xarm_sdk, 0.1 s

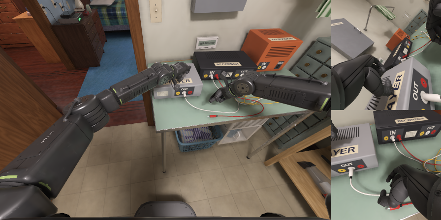R 577 -219 68, -5 64 -77, 81 -43 -41, 13, tips 14 21 90, 14 58 91, 6 36 62, -9 33 56, -18 33 50. L 697 -102 127, 46 -30 -84, -54 66 -53, 12, tips 14 -22 90, 14 -57 91, 5 -36 63, -8 -34 56, -18 -33 50. Base. Head 0 50. Camera 129 -1 530, 64 0 -77, 0 -100 0
right.set_servo_cartesian([577.1, -219.3, 68.2, -152.1, -29.6, 47.4])
right.set_gripper_position(135)
right.move_thumb(13.8, 21.5, 90.5)
right.move_index(14.2, 57.6, 91.4)
right.move_middle(5.6, 36.1, 62.0)
right.move_ring(-8.7, 33.5, 55.7)
right.move_little(-18.3, 32.6, 49.8)
left.set_servo_cartesian([696.7, -102.4, 126.6, -147.9, 8.0, -135.8])
left.set_gripper_position(131)
left.move_thumb(14.2, -21.9, 90.1)
left.move_index(14.2, -57.4, 91.3)
left.move_middle(5.2, -36.4, 62.8)
left.move_ring(-8.5, -33.9, 55.7)
left.move_little(-18.1, -32.6, 49.7)
base.move(0.0, 0.0, 0.0)
head.move(-0.1, 50.0)

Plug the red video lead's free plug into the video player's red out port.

right.set_servo_cartesian([562.8, -239.0, 69.2, -160.7, -29.5, 61.1])
right.set_gripper_position(136)
right.move_thumb(13.0, 21.4, 90.3)
right.move_index(13.8, 58.1, 91.5)
right.move_middle(5.6, 36.2, 61.6)
right.move_ring(-8.7, 33.4, 55.7)
right.move_little(-17.8, 32.7, 49.3)
left.set_servo_cartesian([694.5, -105.6, 127.8, -147.2, 3.8, -135.0])
left.set_gripper_position(135)
left.move_thumb(14.0, -21.9, 90.1)
left.move_index(13.8, -57.5, 91.3)
left.move_middle(5.2, -36.4, 63.0)
left.move_little(-17.9, -32.6, 49.6)
base.move(0.1, -0.2, 0.0)
head.move(0.0, 50.0)
